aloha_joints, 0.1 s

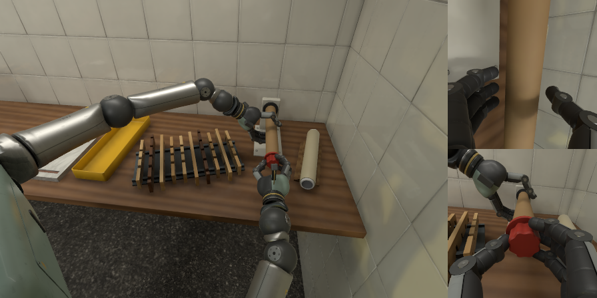R joints 25 15 -15 99 -31 -17 113, 724 -44 120, 78 63 -1, 62 -77 16, 33, tips 0 -23 144, 23 17 145, 0 27 147, -23 18 145. L joints 87 21 -79 48 -43 3 -111, 876 78 122, 64 -50 -58, 37 -47 80, 63, tips 0 41 145, 23 -39 147, 0 -39 147, -23 -39 147. Torso joints 625. Base. Camera 206 -361 630, 55 57 -61, 72 -69 0
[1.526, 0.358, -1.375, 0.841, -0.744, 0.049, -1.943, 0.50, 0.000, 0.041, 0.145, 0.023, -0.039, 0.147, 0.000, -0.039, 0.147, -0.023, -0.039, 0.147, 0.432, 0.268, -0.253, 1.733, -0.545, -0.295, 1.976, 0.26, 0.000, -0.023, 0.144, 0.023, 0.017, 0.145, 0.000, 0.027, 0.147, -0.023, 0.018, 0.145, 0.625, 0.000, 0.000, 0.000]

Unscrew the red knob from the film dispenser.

[1.526, 0.358, -1.375, 0.841, -0.744, 0.049, -1.943, 0.50, 0.000, 0.042, 0.145, 0.023, -0.040, 0.147, 0.000, -0.040, 0.147, -0.023, -0.040, 0.147, 0.466, 0.368, -0.371, 1.742, -0.439, -0.265, 1.541, 0.13, 0.000, 0.005, 0.131, 0.023, 0.005, 0.141, 0.000, 0.004, 0.140, -0.023, 0.007, 0.141, 0.625, 0.000, 0.000, 0.000]
